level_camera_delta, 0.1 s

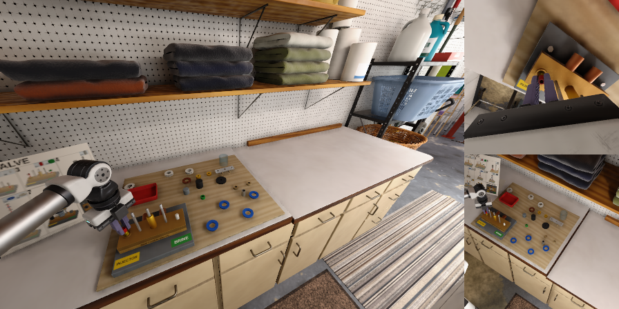R -352 461 309, 0 100 0, 37 0 93, 11. Base. Camera 558, 0 51 86, 100 0 0

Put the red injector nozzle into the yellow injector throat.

R500505500500500500489 B500500500
